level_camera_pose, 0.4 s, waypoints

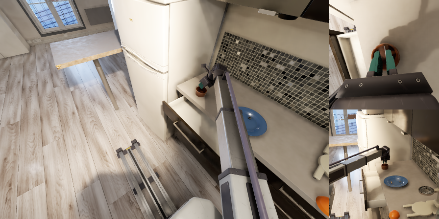R 268 570 712, -26 89 37, 82 0 58, 13. Base. Camera 1544, 0 76 65, 100 0 0
R567643428474589537582500558013 B500500500

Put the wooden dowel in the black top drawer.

R574642419472588540582500558036
